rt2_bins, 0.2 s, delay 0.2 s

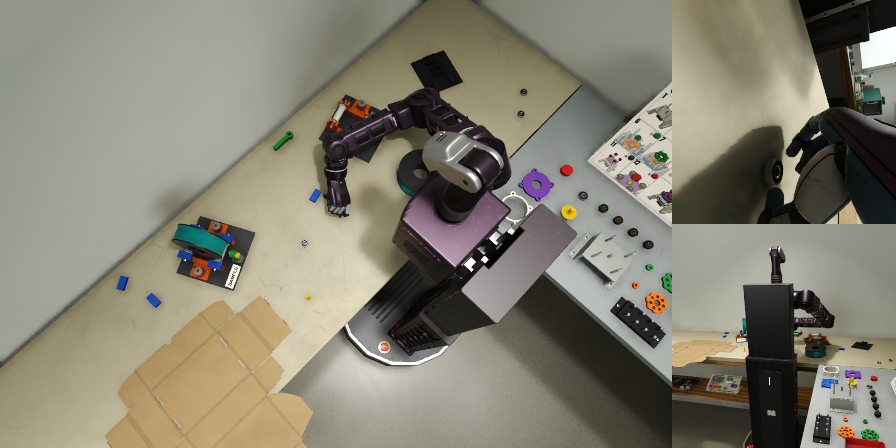R 329 61 8, 9 50 -86, -98 19 0, 21, tips 13 16 90, 14 63 91, 5 37 62, -8 34 55, -18 33 50. Base. Camera -3 358 1305, 21 -20 -96, -70 -71 -1

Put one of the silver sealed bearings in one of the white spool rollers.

0 128 128 125 127 128 127 190 128 128 128 128 128 128 128 128 128 128 128 128 128 128 128 128 128 128
